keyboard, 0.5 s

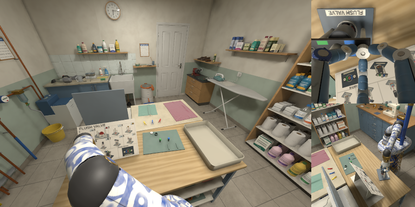R -333 644 325, 0 100 0, -74 0 67, 23, tips 0 -20 145, 17 9 144, -17 10 145. Base. Camera 1624, 0 51 86, 100 0 0

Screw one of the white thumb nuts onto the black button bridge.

> d1 r1 q64 x4 middle 1 0 1
